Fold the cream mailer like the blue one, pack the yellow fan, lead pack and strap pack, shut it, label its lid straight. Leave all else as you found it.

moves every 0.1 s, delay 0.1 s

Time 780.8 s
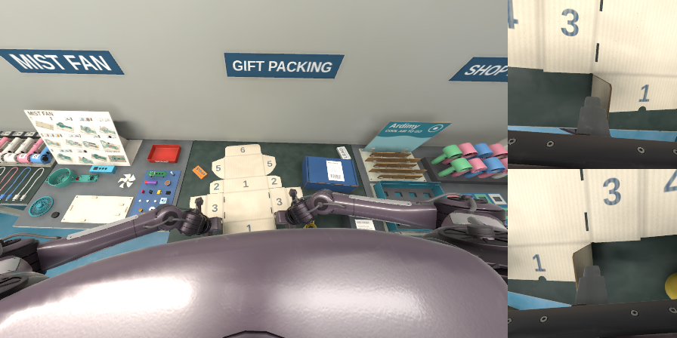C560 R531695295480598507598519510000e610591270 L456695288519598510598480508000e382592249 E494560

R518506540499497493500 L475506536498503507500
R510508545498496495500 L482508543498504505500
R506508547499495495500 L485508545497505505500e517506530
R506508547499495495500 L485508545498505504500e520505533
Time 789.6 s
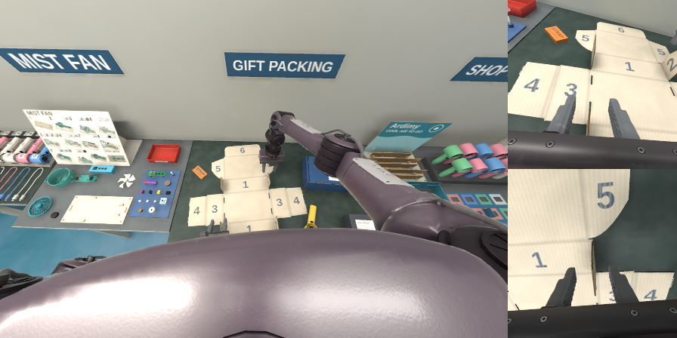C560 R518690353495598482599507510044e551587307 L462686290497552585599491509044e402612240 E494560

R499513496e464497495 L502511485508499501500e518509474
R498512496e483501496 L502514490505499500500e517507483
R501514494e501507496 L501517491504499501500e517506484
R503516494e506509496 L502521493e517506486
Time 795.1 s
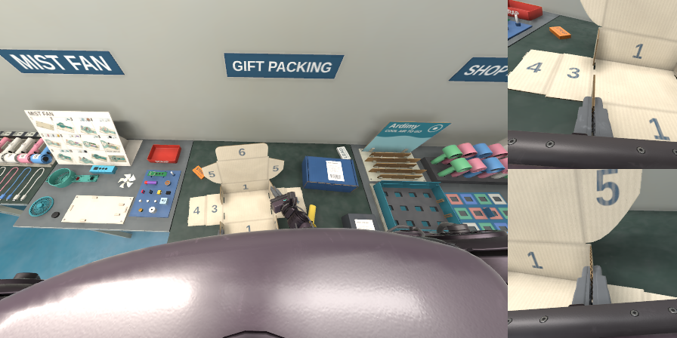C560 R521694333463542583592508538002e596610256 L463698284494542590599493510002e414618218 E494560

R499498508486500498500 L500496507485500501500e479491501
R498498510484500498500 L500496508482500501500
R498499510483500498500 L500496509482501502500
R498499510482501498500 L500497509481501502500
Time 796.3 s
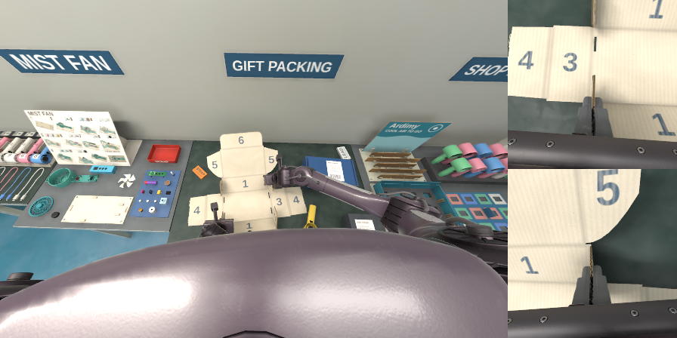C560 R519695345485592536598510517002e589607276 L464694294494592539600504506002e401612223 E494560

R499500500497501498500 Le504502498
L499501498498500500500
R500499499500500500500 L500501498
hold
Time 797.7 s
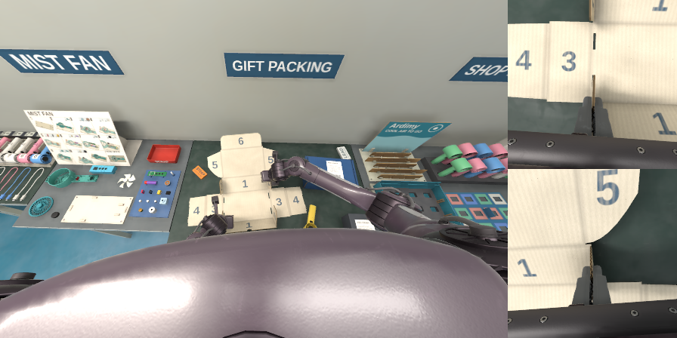C560 R518695346489594531599507514002e586608277 L463694296494594532600505505002e403613222 E494560

R502478489502501499540 L499503507485499499500
R504478477507501498533 L498504507484499498500
R504483466511502498500 L498504506484500499500
R502493462513502499500e527487489 L499504505485500499500
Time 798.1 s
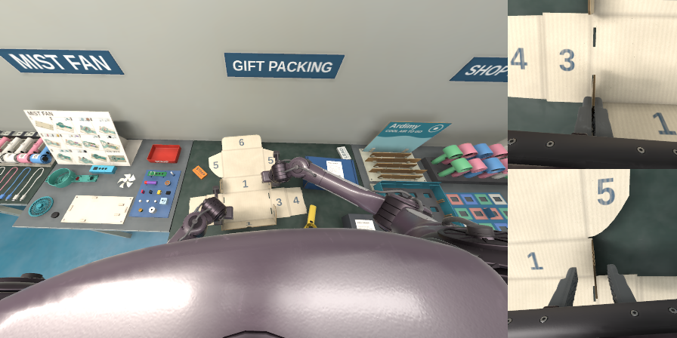C560 R519688341490593536599505513047e592606274 L463695299496599511600503504002e422620216 E494560

R500501465513502499500e519486499 L499505505487499499500
R500509470512502499500e507491506 L499505506487499499500
R501523478509502499500e494500508 L499506507486499499500
R501534486506501499500 L499507507485500499500
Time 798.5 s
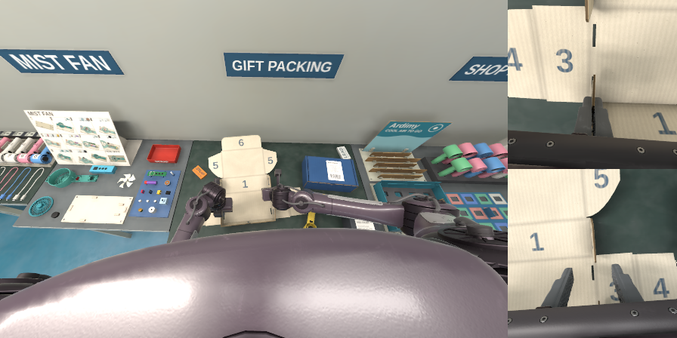C560 R519688326493585552599501511052e599601272 L462697302498599490600502503002e439624223 E494560

R500534494 L499507507484500499500
R500529498 L499507506485499499500
R499521498 L499506505489499499500
R499513498 L500504503493500500500
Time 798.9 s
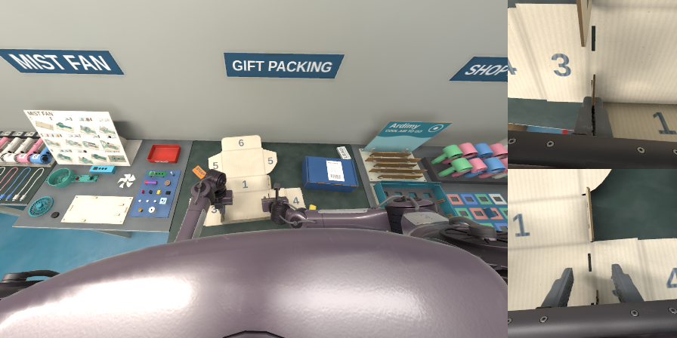C560 R520704322495582557599499510052e592606272 L462699304501593463600500503002e449624240 E494560

R499505498 L500502502497500500500
hold
R501502497501500500500
R501502497
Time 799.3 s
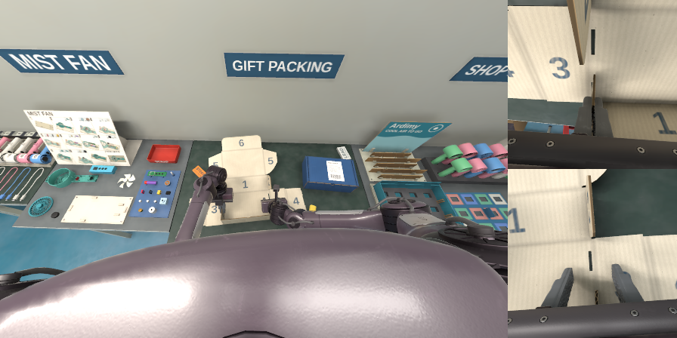C560 R520705322494583556599500510052e592607272 L462700305501591458600500502002e450623243 E494560

hold
L500501500501499500538
hold
hold
hold
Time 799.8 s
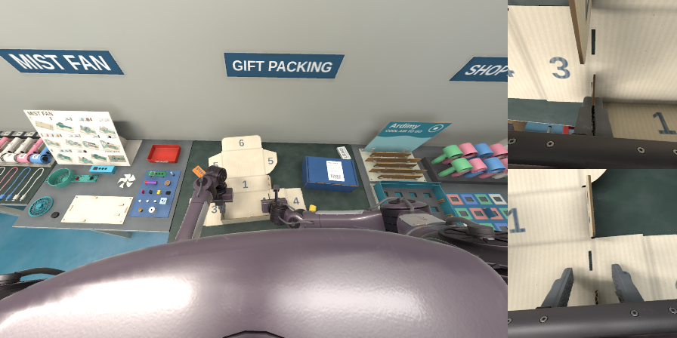C560 R520705322494582556600500510052e592607272 L462700305501591458600500502006e450623243 E494560

hold
hold
L499497503501499501500
L498491510503498502500
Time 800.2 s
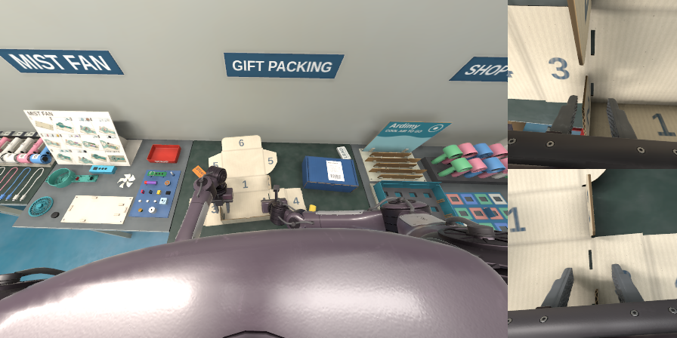C560 R519705322494583556599500510052e592607272 L462700305501591458600500503040e449623243 E494560

L496484518505498503500
L495478527506497505500
L495477535506496505500
L495481541505496503500
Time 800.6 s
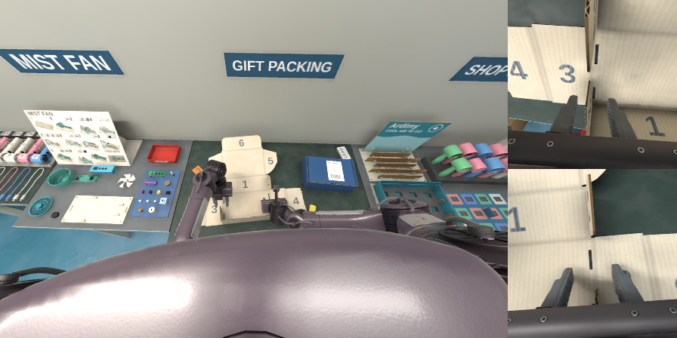C560 R519705322494583556599500510052e592607272 L461694313498593464600505506040e448623246 E494560

L496487543503497501500
L497493542502498500500
L497501536501499500500
L497511524
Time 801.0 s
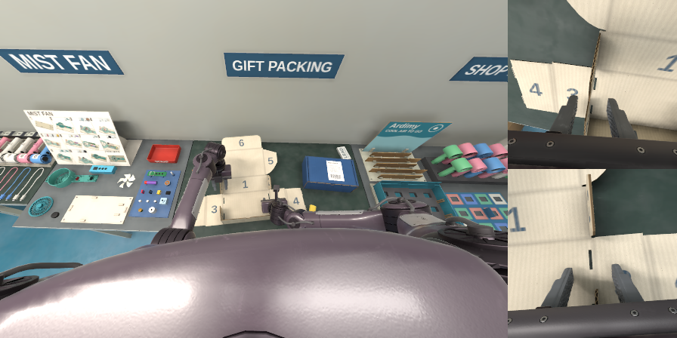C560 R519705322494583556599500510052e592607272 L459688331497595469599507511040e448618261 E494560

L498518513
L498519507
L498516504
L498508502
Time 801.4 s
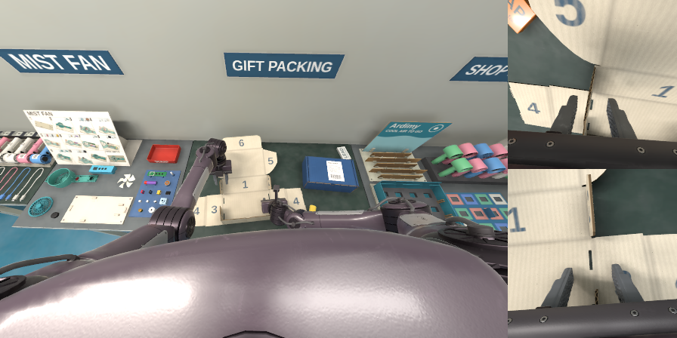C560 R519705322494583556599500510052e592607272 L459695339497595469599507512040e447612272 E494560

L499502500
hold
L500499498
hold
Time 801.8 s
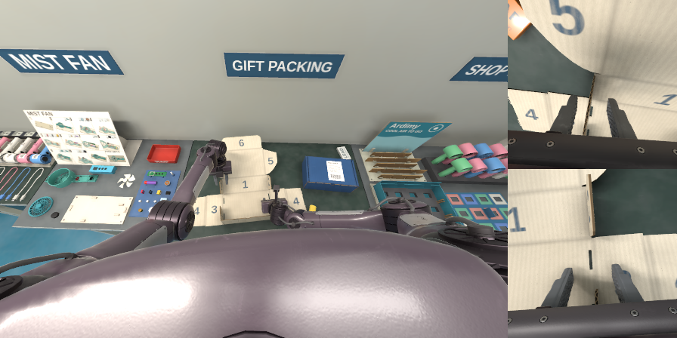C560 R519705322494583556599500510052e592607272 L458698340497595469599507512040e446611274 E494560

L500499499500499500460
hold
hold
hold
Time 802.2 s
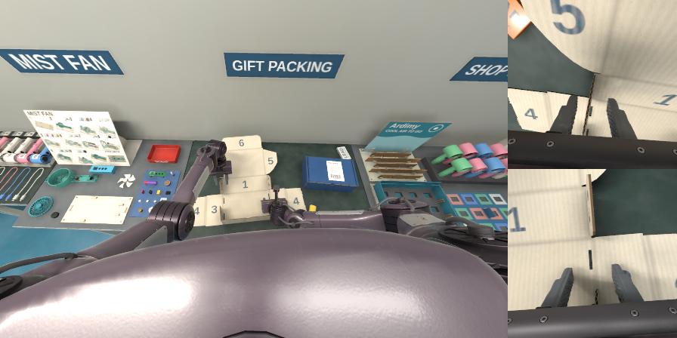C560 R519705322494583556599500510052e592607272 L458698340497595469599507513040e447611274 E494560

hold
hold
hold
L499499498
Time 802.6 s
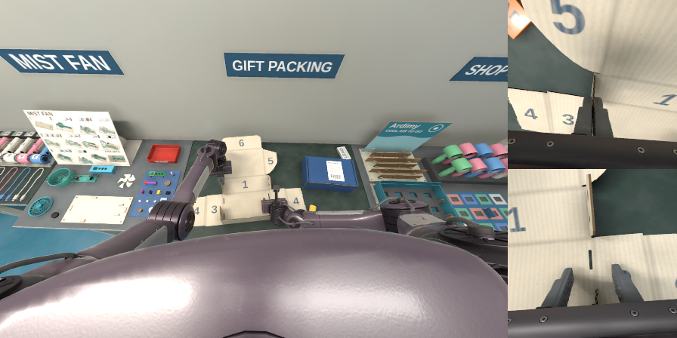C560 R519705322494583556599500510052e592607272 L458698340497595469599507513002e447611274 E494560

L499499498502501500500
L499498496505501500500
L499497494509500501500
L499496492514500502500
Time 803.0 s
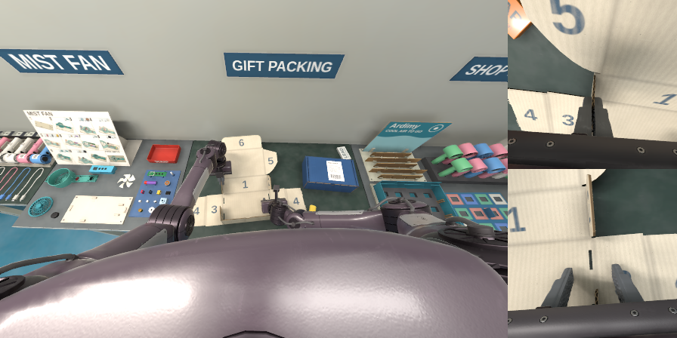C560 R519705322494583556599500510052e592607272 L458697340497596473599506512002e446613270 E494560

L500496491517500502500
L499496491517500502500
L500497491517500502500
L500497491517501502500
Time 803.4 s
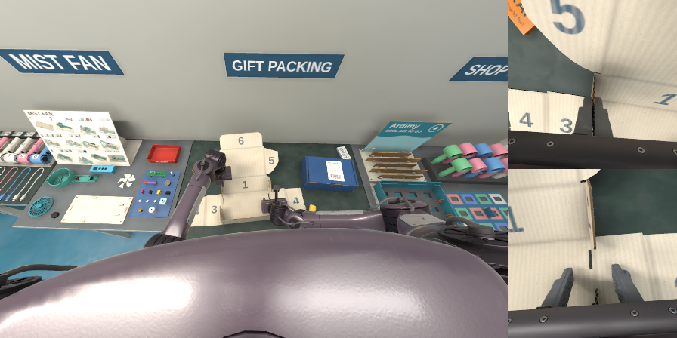C560 R519705322494583556600500510052e592607272 L458695337495600496599506515002e441622253 E494560

L500498491517501502500e469502471
L499499490517501501500e465498475
L500499490517502501500
L500499490517502501500
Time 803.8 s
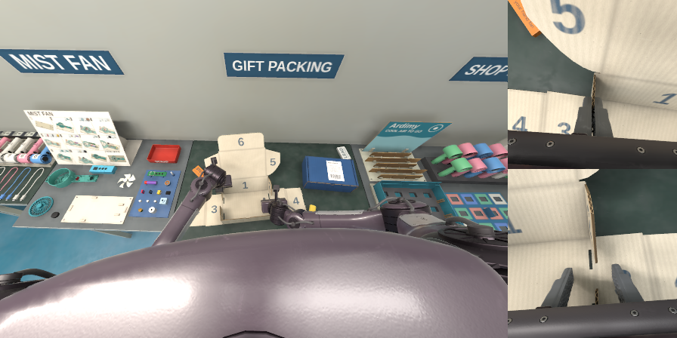C560 R519705322494583556600500510052e592607272 L459694333493597522599504515002e428623239 E494560

L500500490517502501500
L501501490517502502500
L501502490517502502500
L501502490517502501500
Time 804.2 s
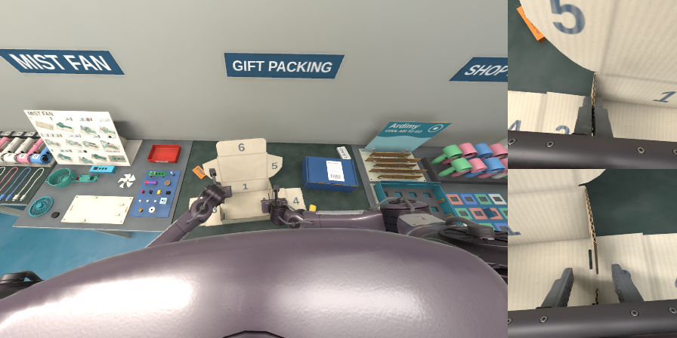C560 R520705322494583556599500510052e592607272 L459695329492588547599502514002e413619234 E494560

L501503490517502501500
L501503491517502502500
L500503491516502502500
L500503493514502502500
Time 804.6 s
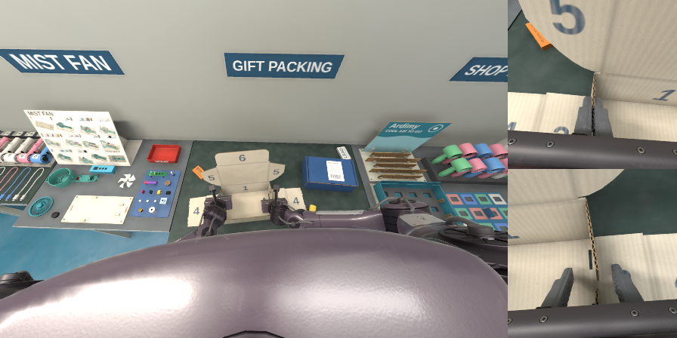C560 R520705322494583556599500510052e592607272 L460696324492570571599500511002e409617231 E494560

L500502494510502502500
L500500497505501501500
hold
hold
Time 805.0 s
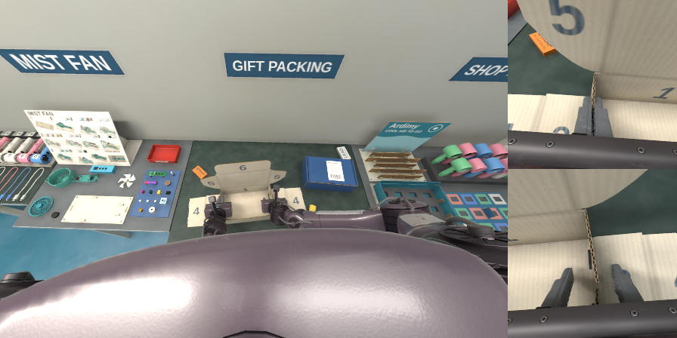C560 R520705322494583556599500510052e592607272 L459697322493562578600500509002e410617230 E494560

hold
R501503500501500500460
R501503501501500500460 L500500499501499500500
R501503500502500500460
hold
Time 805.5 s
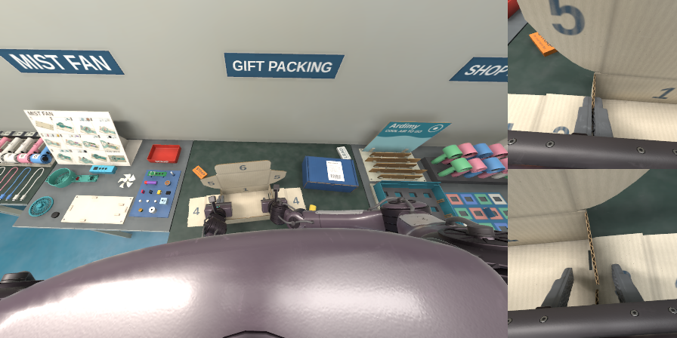C560 R520705323494583556599500510052e592607272 L459697322492562578600500510002e410617230 E494560

hold
hold
hold
hold
R501503499501500500460
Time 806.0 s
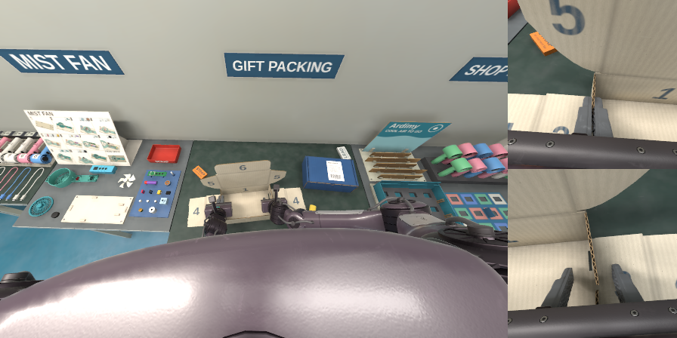C560 R520705323494583556599500510046e592607272 L459697322492562578600500510002e410617230 E494560

R501503499501500500468
hold
R502503499
hold
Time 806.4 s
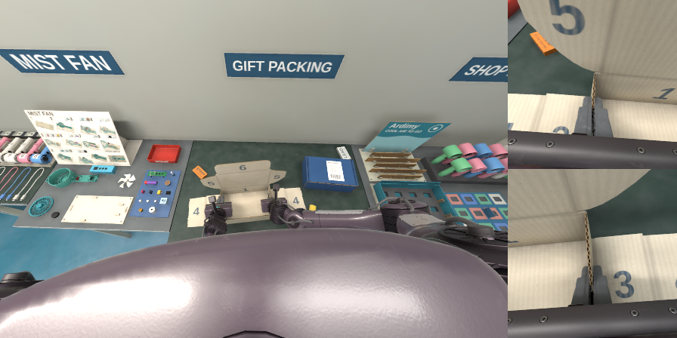C560 R519705323494583556600500510003e592607273 L459697322492562578599500510002e410617230 E494560

hold
hold
L500499499501500501512
Le499500504
hold
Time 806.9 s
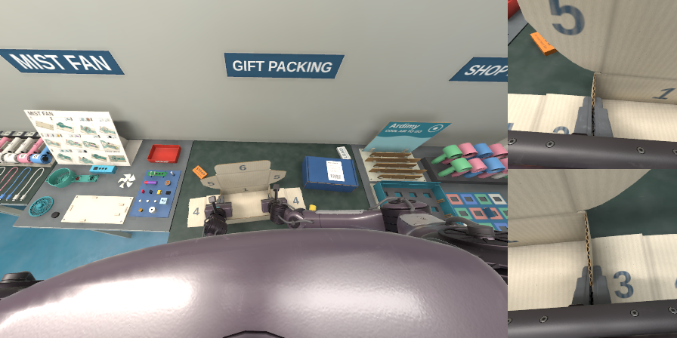C560 R519705323494583556599500510002e592607272 L459697322492562578599500510002e410617230 E494560

hold
hold
L500500500
L500499498
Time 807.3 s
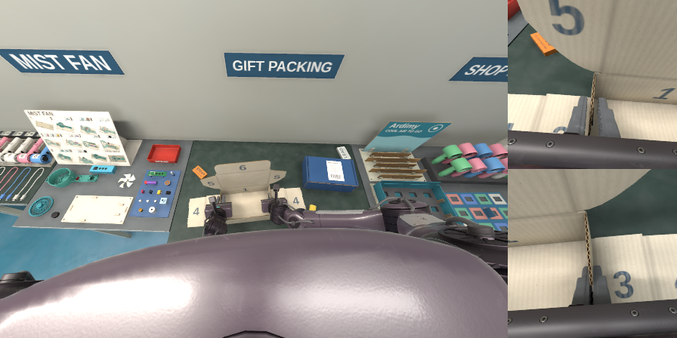C560 R519705323494583556599500510002e592607272 L459697322492562578599501510014e410617231 E494560

L501492490
L501485481
L497479474498501500500
L490477472494501500500
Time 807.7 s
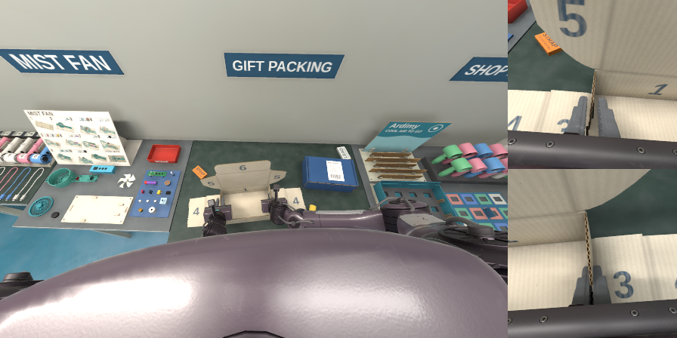C560 R519705323494583556599500510002e592607272 L459692316492562578600501510014e408616228 E494560

L478482480489502499500
L469489492485503499500
L465495498483503500500
L465499499483503500500
